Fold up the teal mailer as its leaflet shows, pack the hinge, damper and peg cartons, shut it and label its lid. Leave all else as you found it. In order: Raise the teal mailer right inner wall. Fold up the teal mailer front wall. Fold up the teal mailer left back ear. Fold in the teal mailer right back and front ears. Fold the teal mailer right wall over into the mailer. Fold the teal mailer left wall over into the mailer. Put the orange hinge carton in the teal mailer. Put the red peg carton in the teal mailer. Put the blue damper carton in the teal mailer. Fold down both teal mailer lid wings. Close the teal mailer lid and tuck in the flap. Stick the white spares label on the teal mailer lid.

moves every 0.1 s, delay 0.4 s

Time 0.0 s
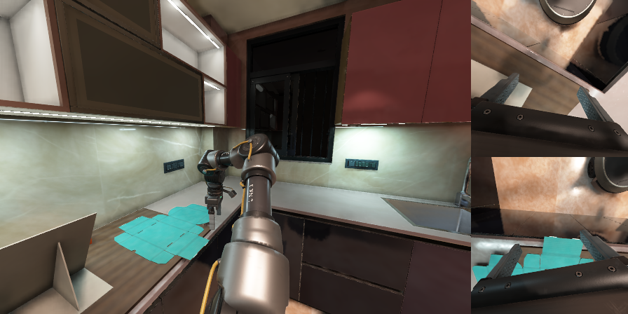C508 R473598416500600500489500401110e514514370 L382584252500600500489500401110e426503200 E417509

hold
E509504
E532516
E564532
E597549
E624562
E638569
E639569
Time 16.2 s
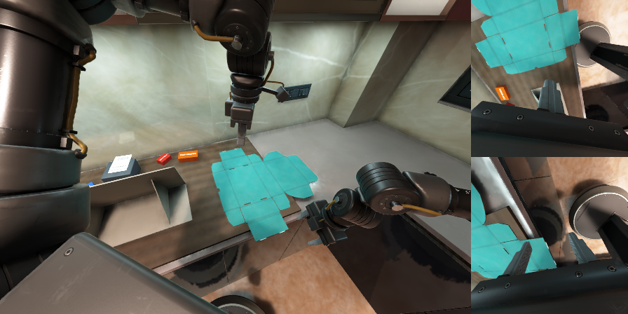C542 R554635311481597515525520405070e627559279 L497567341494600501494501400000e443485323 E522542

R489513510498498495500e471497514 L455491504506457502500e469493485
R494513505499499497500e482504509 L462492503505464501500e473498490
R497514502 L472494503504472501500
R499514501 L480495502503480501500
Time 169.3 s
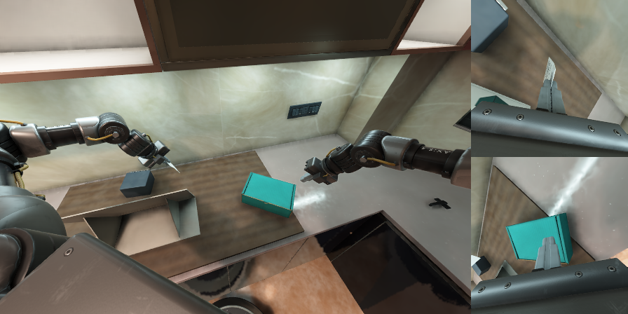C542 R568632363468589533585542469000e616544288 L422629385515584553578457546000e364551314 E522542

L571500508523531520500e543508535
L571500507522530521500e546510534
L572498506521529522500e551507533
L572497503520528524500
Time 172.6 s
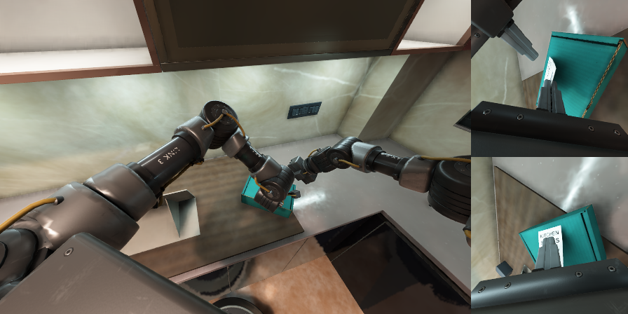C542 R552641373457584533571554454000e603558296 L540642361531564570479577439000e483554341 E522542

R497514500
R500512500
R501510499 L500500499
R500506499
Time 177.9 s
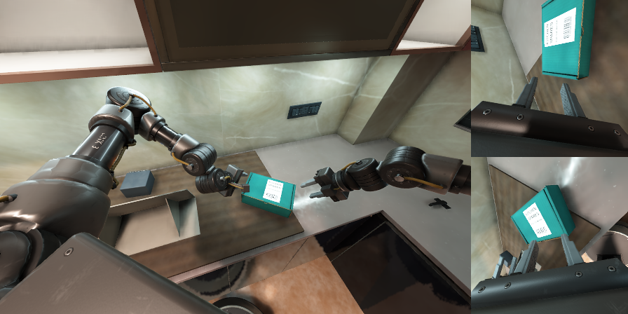C542 R566628346455583533567556451044e631548275 L504629359547566558458575448044e422548350 E522542

R500500499
R500500499 L500499500
hold
hold
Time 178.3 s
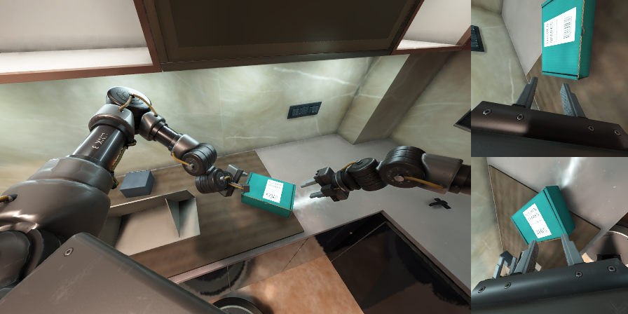C542 R566628346455583533567556451044e631548275 L504629359547566558458575448044e422548350 E522542

L499500499
hold
hold
hold
hold
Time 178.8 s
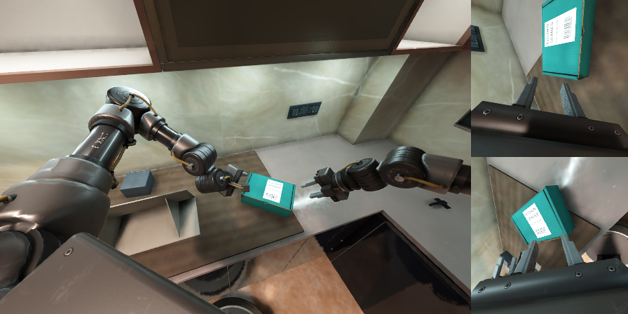C542 R566628345455583533567556450044e631548275 L504629359547566558458575448044e422547350 E522542

hold
L500500500
hold
hold
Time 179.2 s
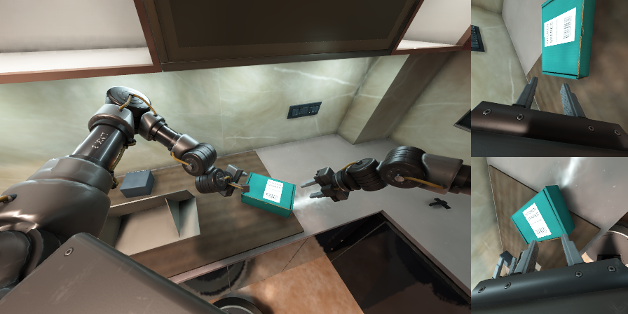C542 R566628346455583533567556451044e631548275 L503629359547566558458575448044e422547350 E522542

hold
hold
hold
hold
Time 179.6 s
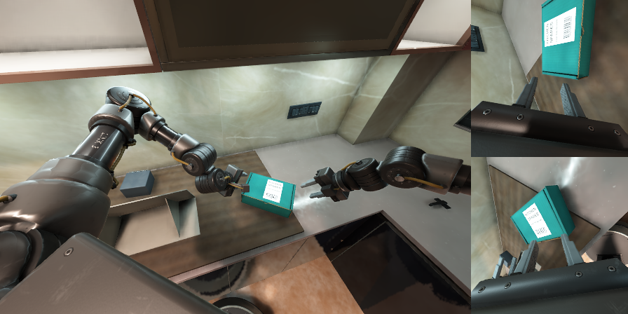C542 R566628346455583533567556451044e631548275 L503629359547566558458575448044e422547350 E522542

done
